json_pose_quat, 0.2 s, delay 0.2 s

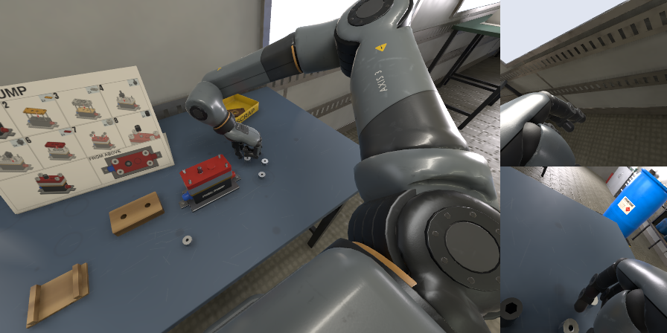R 492 -262 857, 0 0 -100, -51 -86 0, 17, tips 17 23 124, 26 69 125, 6 44 75, -13 40 67. L 312 566 1011, 0 1 -100, -70 -71 -1, 96, tips 17 13 122, 29 -106 123, 6 -107 125, -18 -107 121. Base. Camera 117 -41 1285, 57 -35 -74, -52 -85 0
{"right": {"position": [0.492, -0.262, 0.857], "rotation": [0.000, 0.964, -0.265, 0.002], "gripper": 0.017, "thumb": [0.017, 0.023, 0.124], "index": [0.026, 0.069, 0.125], "middle": [0.006, 0.044, 0.075], "ring": [-0.013, 0.040, 0.067]}, "left": {"position": [0.312, 0.566, 1.011], "rotation": [0.005, -0.925, 0.379, 0.001], "gripper": 0.096, "thumb": [0.017, 0.013, 0.122], "index": [0.029, -0.106, 0.123], "middle": [0.006, -0.107, 0.125], "ring": [-0.018, -0.107, 0.121]}, "base": [0.000, 0.000, 0.000]}

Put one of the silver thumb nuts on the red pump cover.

{"right": {"position": [0.492, -0.262, 0.841], "rotation": [0.001, 0.964, -0.264, 0.003], "gripper": 0.007, "thumb": [0.017, 0.030, 0.124], "index": [0.024, 0.060, 0.125], "ring": [-0.013, 0.041, 0.067]}, "left": {"position": [0.313, 0.566, 1.011]}}
